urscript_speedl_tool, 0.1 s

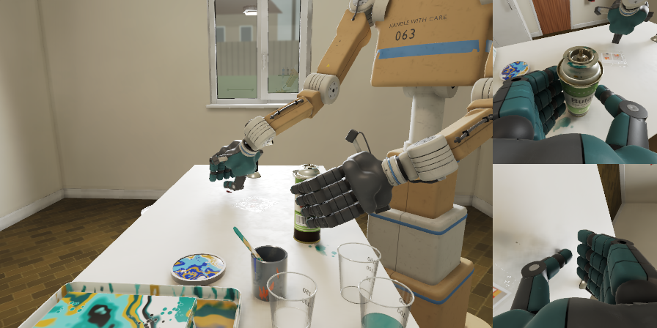R -74 312 1144, -43 69 59, -41 -73 55, 8, tips 0 -19 181, 43 15 184, 14 15 184, -14 15 184, -43 15 184. L 156 261 757, -78 47 42, 48 0 88, 59, tips 0 52 180, 43 -32 183, 14 -33 183, -14 -32 183, -43 -32 183. Camera 365, 0 22 98, 100 1 0

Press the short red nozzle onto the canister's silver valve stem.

speedl(in_tool([-0.003, 0.018, -0.030, 0.00, 0.00, 0.00]), a=5) # right
rq_move(242) # right
set_thumb([0.000, 0.000, 0.000]) # right
set_index([0.000, 0.000, 0.000]) # right
set_middle([0.000, 0.000, 0.000]) # right
set_ring([0.000, 0.000, 0.000]) # right
set_little([0.000, 0.000, 0.000]) # right
speedl(in_tool([0.000, 0.000, 0.000, 0.00, 0.00, 0.00]), a=5) # left
rq_move(183) # left
set_thumb([0.000, 0.000, 0.000]) # left
set_index([0.000, 0.000, 0.000]) # left
set_middle([0.000, 0.000, 0.000]) # left
set_ring([0.000, 0.000, 0.000]) # left
set_little([0.000, 0.000, 0.000]) # left
